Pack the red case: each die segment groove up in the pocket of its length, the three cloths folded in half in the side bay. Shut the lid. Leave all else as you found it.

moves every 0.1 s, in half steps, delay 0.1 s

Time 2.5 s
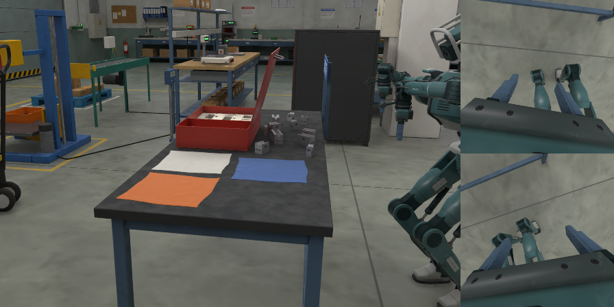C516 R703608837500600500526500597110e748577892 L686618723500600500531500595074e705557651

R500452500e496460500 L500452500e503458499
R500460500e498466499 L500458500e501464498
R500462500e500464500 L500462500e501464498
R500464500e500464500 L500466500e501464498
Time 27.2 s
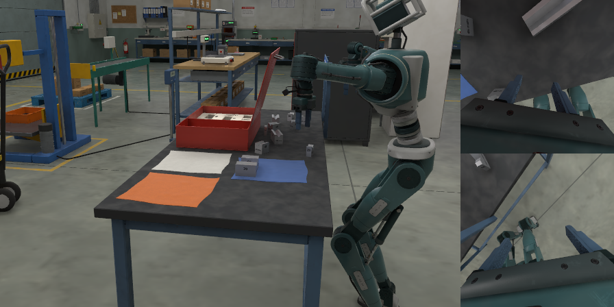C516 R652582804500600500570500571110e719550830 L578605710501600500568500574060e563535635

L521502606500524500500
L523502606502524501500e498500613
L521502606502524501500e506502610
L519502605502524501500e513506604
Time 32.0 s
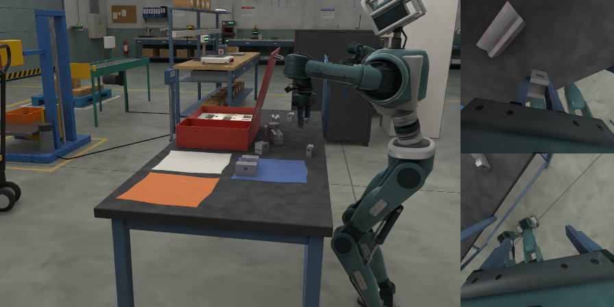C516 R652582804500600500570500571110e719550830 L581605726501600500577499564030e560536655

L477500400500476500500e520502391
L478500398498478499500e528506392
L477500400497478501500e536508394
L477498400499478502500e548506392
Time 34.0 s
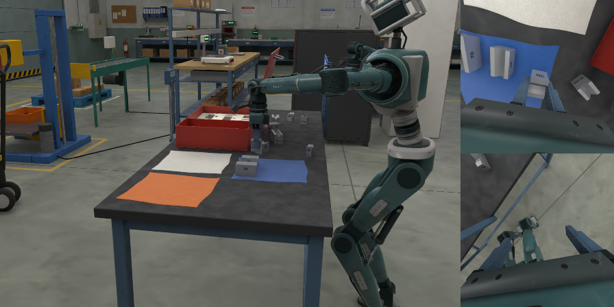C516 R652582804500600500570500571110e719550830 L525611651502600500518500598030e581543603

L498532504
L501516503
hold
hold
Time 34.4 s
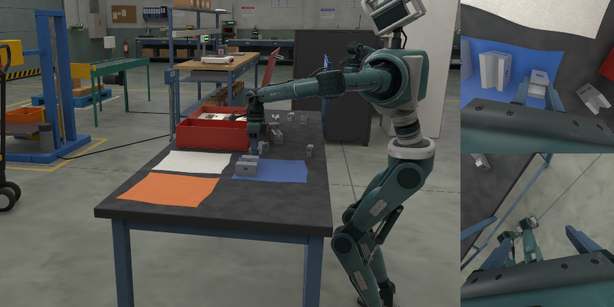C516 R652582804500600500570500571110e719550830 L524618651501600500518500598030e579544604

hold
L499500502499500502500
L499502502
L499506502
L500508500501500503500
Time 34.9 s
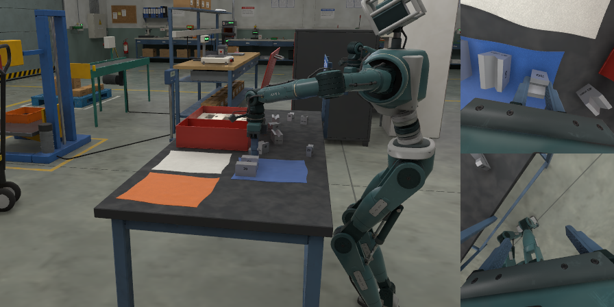C516 R652582803500600500570500571110e719550830 L524619651501600500518500598030e579545604

L500506500
L500504500500500500522
L499502502500500500500
hold
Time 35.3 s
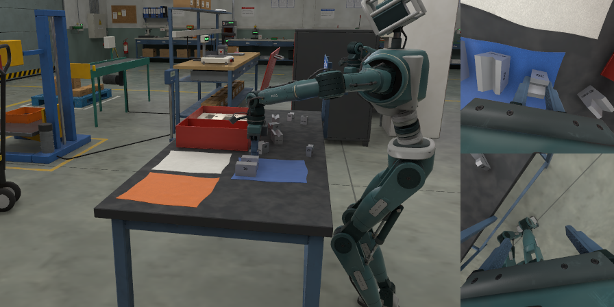C516 R652582803500600500570500571110e719550830 L524621651500600500518500598030e579545604

hold
hold
hold
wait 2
L500478500
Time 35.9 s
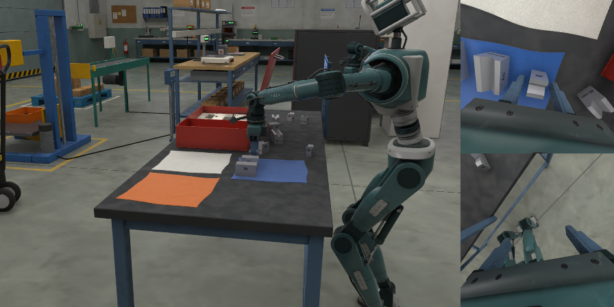C516 R652582804500600500570500571110e719550830 L524621651500600500518500598052e579545604

L501456498
L508436501501502503500
L518430504502506505500
L525448507504514511500
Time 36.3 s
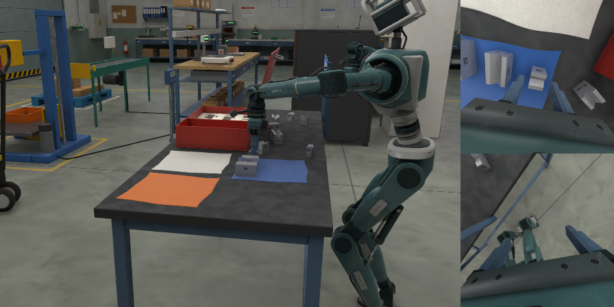C516 R652582804500600500570500571110e719550830 L524613651499600500518500598052e581544603

L529476509507520518500
L534492513507524523500
L537496514507526523500
L535498520507526523500
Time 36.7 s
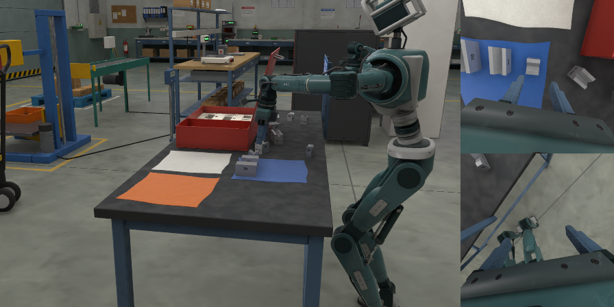C516 R652582803500600500570500571110e719550830 L531605653487599506531499595052e589544595

L531502525509524524506
L524506539510524522500
L517510556512526518512
L508516571513526519500
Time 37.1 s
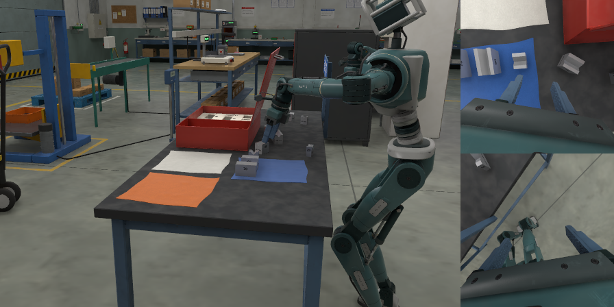C516 R652582803500600500570500571110e719550830 L537606659472595516548500588058e596546590

L497520580513526519505
L491530579511522516500e459494528
Re502496501 L484542570510518511500e454492534
L480548550506510507500
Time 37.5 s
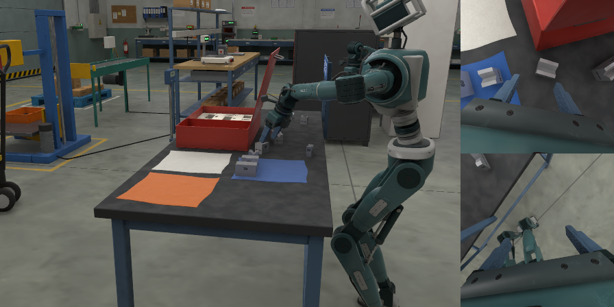C516 R652581804500600500570500571110e719549830 L537610675464589529564500577070e591546594

L478548530503504503500
L482542516
L487530510
L493514506
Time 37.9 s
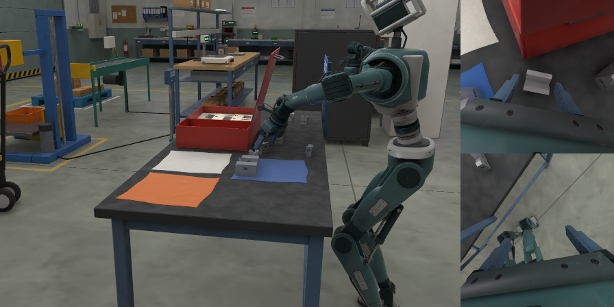C516 R652582804500600500570500571110e720549830 L534619683463587534568500574070e583547600

hold
hold
L500500500500500500460
L500500500500500500460
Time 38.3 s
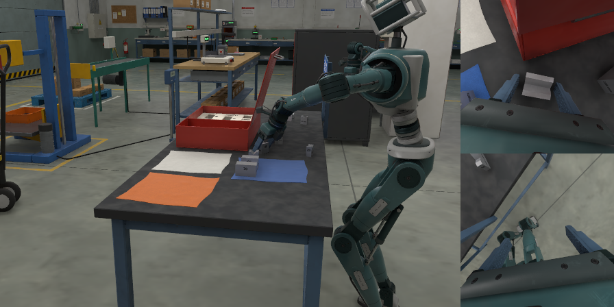C516 R652582804500600500570500571110e720549830 L532622684463586534567500574070e582547601

L500500500500500500460
L500500500500500500460
L500500500500500500460
L500500500500500500490
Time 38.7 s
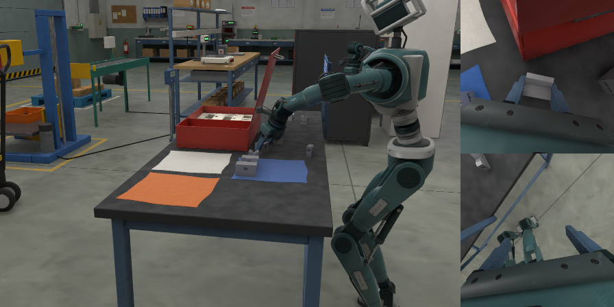C516 R652582803500600500570500571110e720549830 L532622684463586534567500574045e582547601

L500500500500500500490
L500500500500500500490
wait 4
L508482492
L517460481
L525432469
L529420454500496500500
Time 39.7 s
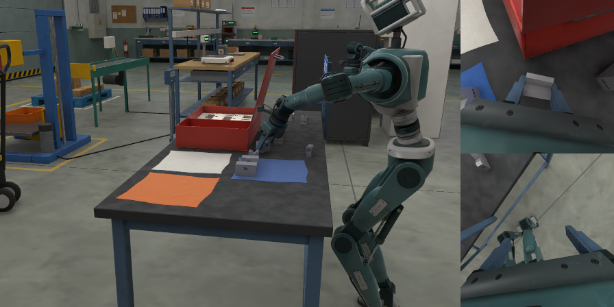C516 R652582804500600500570500571110e720549830 L534619682463587534567500574045e584547599

L518436431500484500500
L500460410500472500500
L485478401500464500500
L473484403500462500500
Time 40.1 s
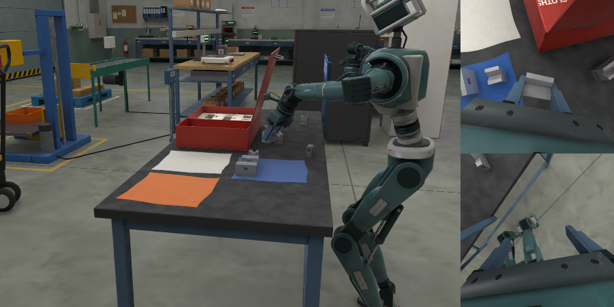C516 R652582804500600500570500571110e720549830 L537606668460587529559500581045e599547589

L450488416500468500500
L427490433500474500500
L409492449499478502500
L403492461499480502500
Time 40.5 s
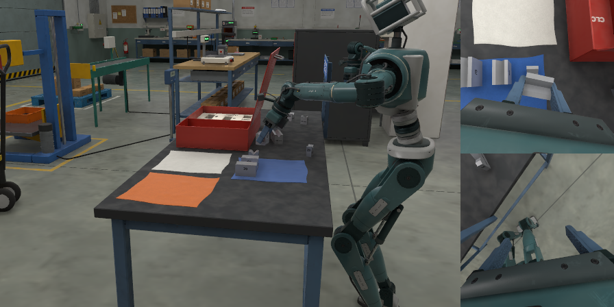C516 R652582803500600500570500571110e720549830 L527604650455587519538500592045e604548586

L398492468501482503500
L397496471502484501500
Re499500502 L398500474500488500500e437484544
L398502479499492502500e435480552
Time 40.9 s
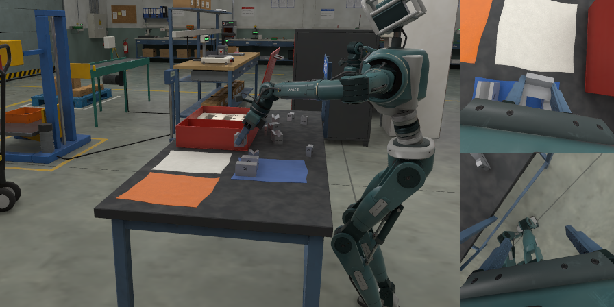C516 R652582803500600500570500571110e720549830 L509604643452587514527500596045e593546592

L395502480499494502500e435490557
L397508480499494502500e433496567
L403520483499494502500
L411530484499494502500
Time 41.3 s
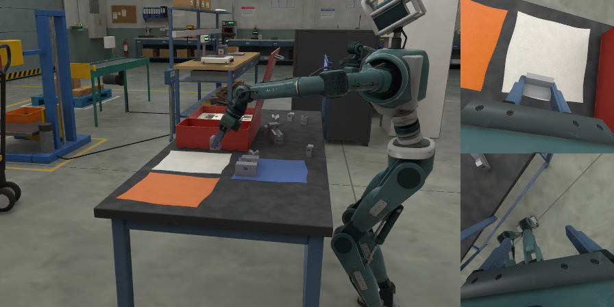C516 R652582803500600500570500571110e719550830 L484606637452587510520499598045e579544604

L442544492
L475552498
L494546499
L500536500
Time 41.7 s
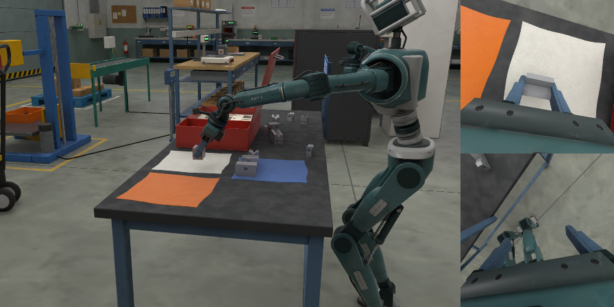C516 R652582804500600500570500571110e719550830 L471615635451587509517500598045e570549617

L502524501
L502516501
L499506502
hold
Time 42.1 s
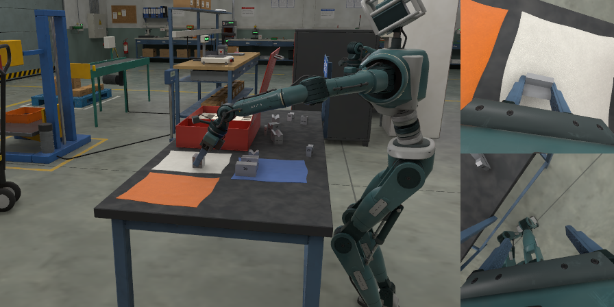C516 R652582803500600500570500571110e719550830 L471622635451587509518500598045e569552618

hold
hold
L502502501500500500523
hold
hold
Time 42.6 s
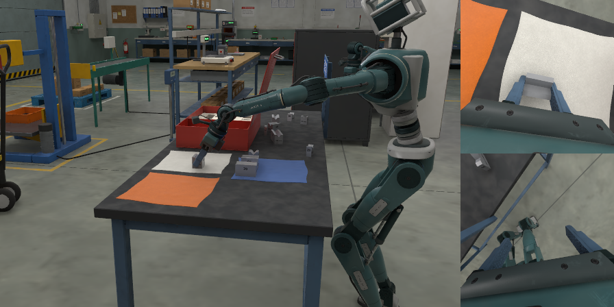C516 R652582803500600500570500571110e719550830 L471622635451587509518500598045e569552619

hold
hold
L500500500
hold
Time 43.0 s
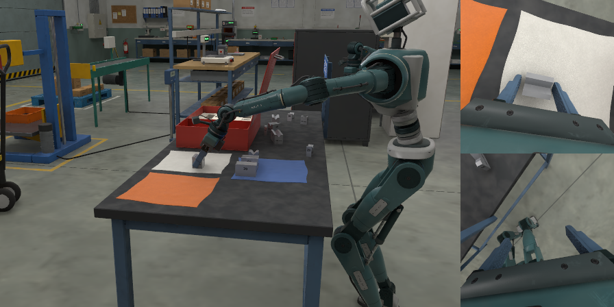C516 R652582804500600500570500571110e719550830 L471622635451587509518500598067e569552619

hold
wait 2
L510480498
L519456496
L535430496
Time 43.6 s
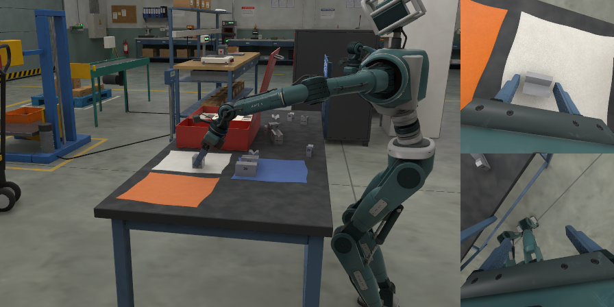C516 R652582804500600500570500571110e719550830 L472621635451587509518500598068e570551617

L551420499e544456441
L571436508500504500500
L589462518500510500500
L600484525500512500500
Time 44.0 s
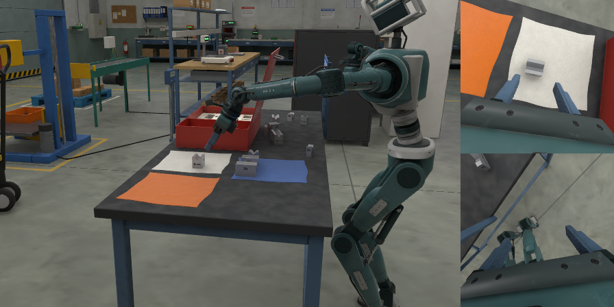C516 R652582804500600500570500571110e719549830 L485605636451586509520500598068e579544605

L603494529501510498500
L605500529501510498500
L603500530500512500500
L603500530500512500500
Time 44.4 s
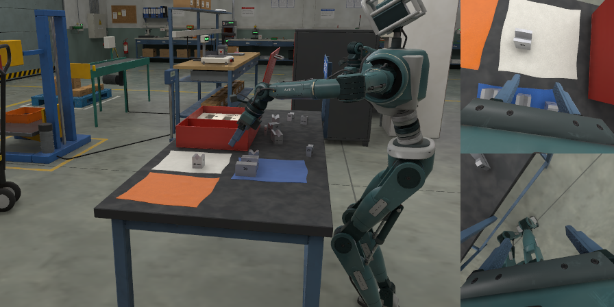C516 R652582804500600500570500571110e719549830 L504604641452587513526500597068e592545593

L603500529501512498500
L605500529501512498500
L605500529501510498500
L604500531499510497500e555520479
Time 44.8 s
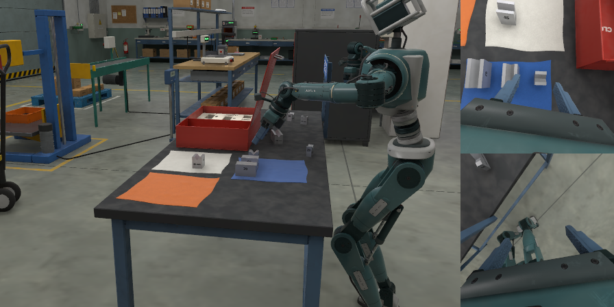C516 R652582804500600500570500571110e719549830 L529603648453586518535500594068e605548585

L601500534498512499500
L589500551500514500500
L576502569501516498500
L555502588501518498500
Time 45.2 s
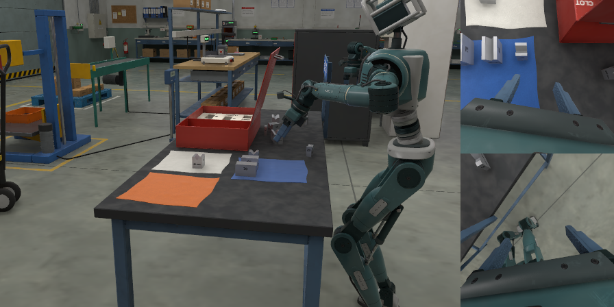C516 R652582803500600500570500571110e719550830 L549603657454586522543500590068e614551582

L536502601501518498500
L526502608501518498500
L524500609500518500500
L523498606500518500500e395468578
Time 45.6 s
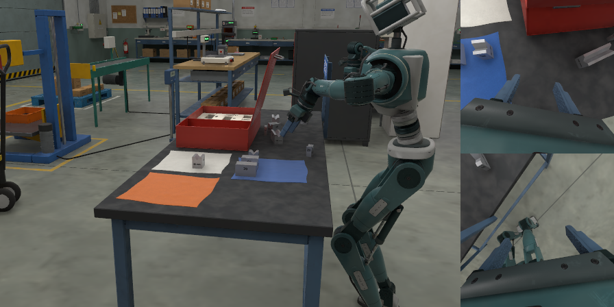C516 R652582804500600500570500571110e719550830 L557603679458587527554500584068e598547589

L523500605500518500500
L523498605500518500500
L524500607501518498500
L524500607501518498500e431482610
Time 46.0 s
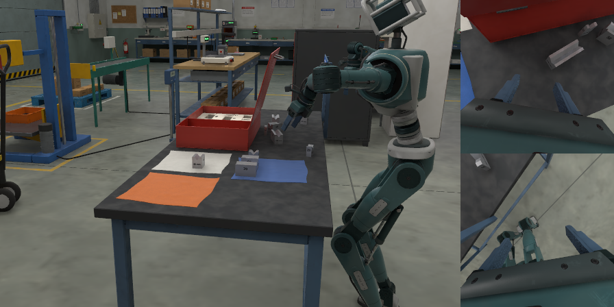C516 R652582804500600500570500571110e719550830 L562603701462587532565500576068e577541607

L524500607502518501500e443484608
L525500605502518501500e456488609
L523500605500518500500
L515500605500516500500
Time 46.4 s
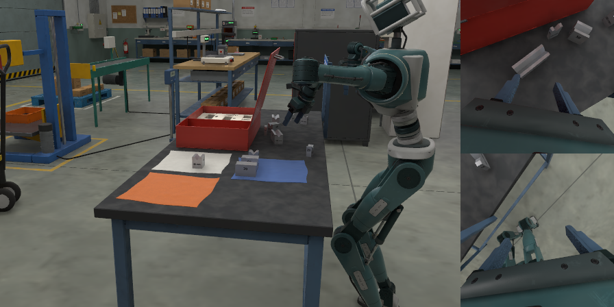C516 R652582803500600500570500571110e719550830 L567603724467587537574500567068e564538631

L501506606502516501500
L487512604503514499500
L473514600501510498500e496506583
L465516598500510500500e500506579
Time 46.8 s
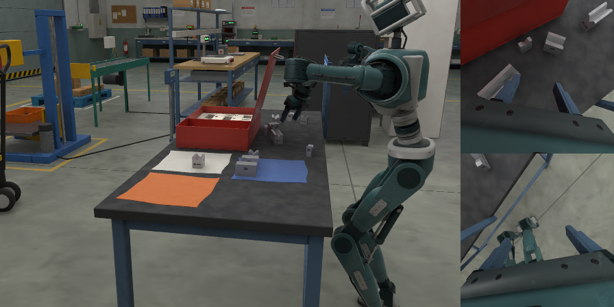C516 R652582804500600500570500571110e719550830 L566605746471587540581500559068e560539652

L461520597501510503500e504516579
L460532590502508501500e508530576
L462544580500506500500e511532568
L469552559
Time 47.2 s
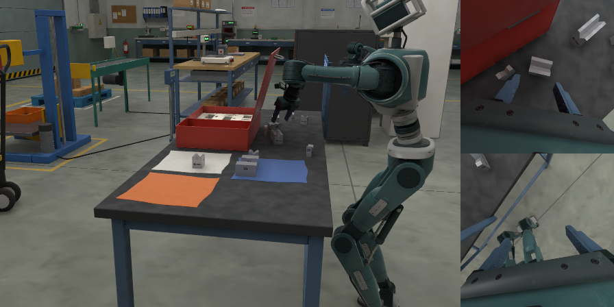C516 R652581804500600500570500571110e719549830 L558611766474587542584500554068e560542670

L477552536
L482544520502500501500
L488532512
L492518508
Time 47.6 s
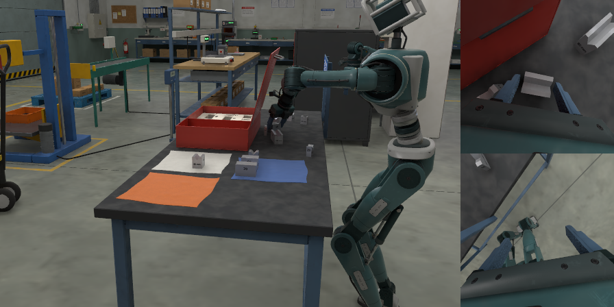C516 R652582803500600500570500571110e719550830 L554621774474587542585500553068e563550679

hold
hold
hold
L499498497500500500460
L500498500500500500460
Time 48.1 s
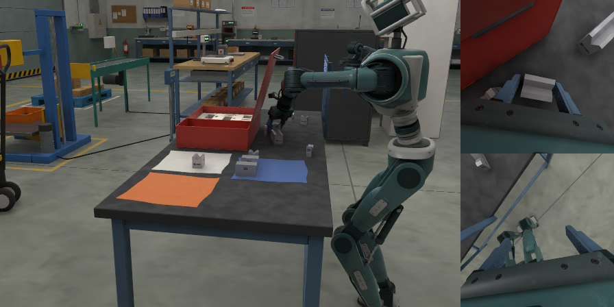C516 R652582804500600500570500571110e719550830 L553622775474587543585500553068e563551680

L500500500500500500460
L500500500500500500460
L498500499500500500490
L498500499500500500490
L498500499500500500490
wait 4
L505482489
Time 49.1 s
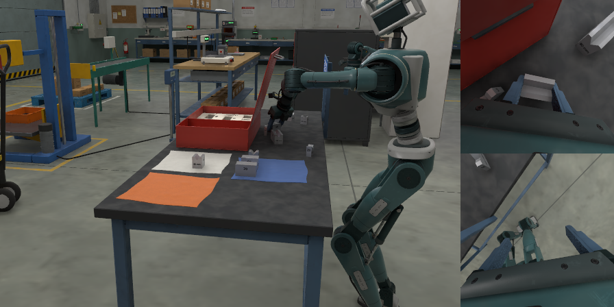C516 R652582804500600500570500571110e719550830 L553622775474587543585500553050e563551680

L512460479
L522432466e490454463
L529418449e489444451
L533430431500496500500e489452436
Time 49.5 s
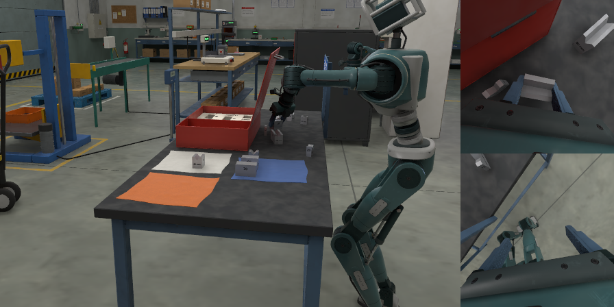C516 R652582804500600500570500571110e719550830 L556615770474587542585500553050e561546675

L536452415500492500500e491464426
L538474405500490500500e495476423
L535484402500490500500e498486420
L530488399500490500500e503490416
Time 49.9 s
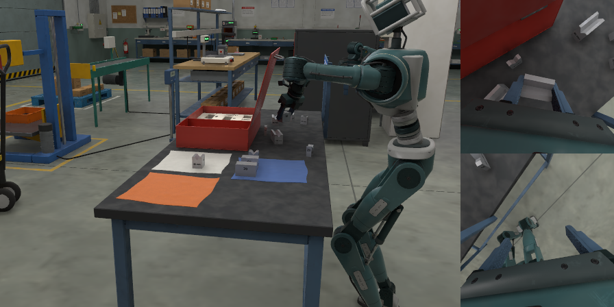C516 R652582804500600500570500571110e719550830 L563604753472587541582500557050e560539660

L521492398500490500500e508494414
L504494397500486500500e514498405
L490496395500482500500e522502402
L480496393500480500500e530504393
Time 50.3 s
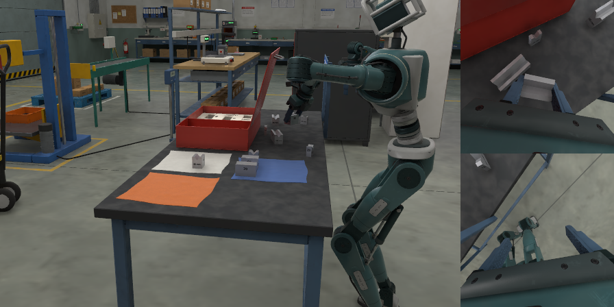C516 R652582804500600500570500571110e719550830 L567603732468587539577500563050e561537642

L476496393500480500500e540506391
L473498394500482500500e551510389
L472500396499482502500e559512397
L474498396499482502500
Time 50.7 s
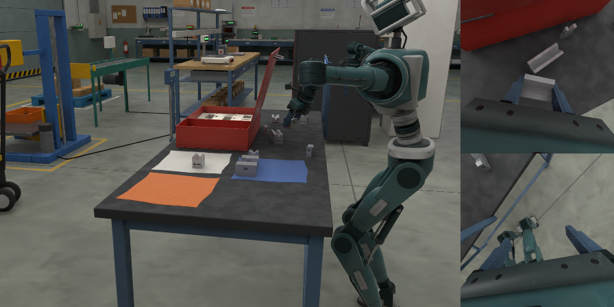C516 R652582803500600500570500571110e719550830 L563603710464587534568499574050e569539619

L474496396500482500500
L473498394500480500500
L473498394500480500500
L475498395500480500500
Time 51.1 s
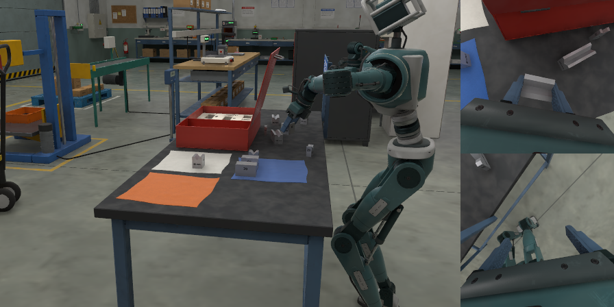C516 R652582803500600500570500571110e719549830 L557603687459587529557500582050e586543597

L474498396500482500500
L471498397497482501500
L465496401497480501500e577524471
L444496425500482500500e536516488
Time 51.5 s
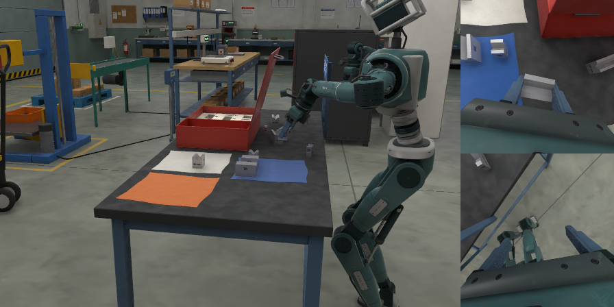C516 R652582803500600500570500571110e719549830 L551603665456587523545500589050e607549585

L421496456502484501500
L404496485500488500500
L398496507500490500500
L397494515499490502500
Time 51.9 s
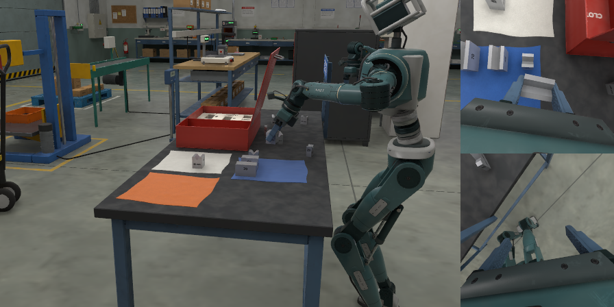C516 R652581803500600500570500571110e719549830 L538603654454587518535499594050e607549585

L396494517499492502500
L396494517500492500500
L395494519502492501500
L398494518501490503500e430480563
